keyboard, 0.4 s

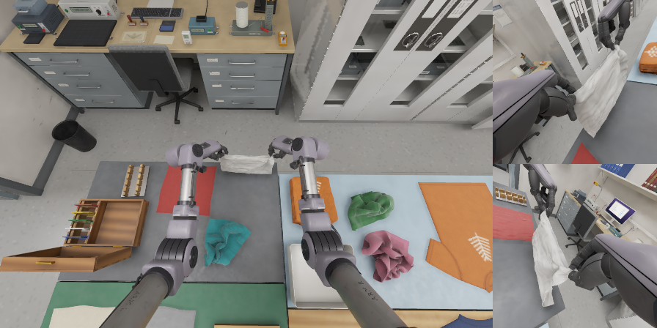R 123 759 385, -18 98 1, -69 -13 71, 0, tips 16 45 122, 21 56 125, 5 52 125, -12 43 56, -28 40 51. L -117 766 374, 23 97 0, -57 13 -81, 0, tips 20 -70 112, 23 -79 126, 5 -36 117, -12 -43 55, -28 -40 51. Base. Camera 1772, 0 91 41, 100 0 0

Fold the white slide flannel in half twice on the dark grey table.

R> f19 s31 L> a1 f19 s31
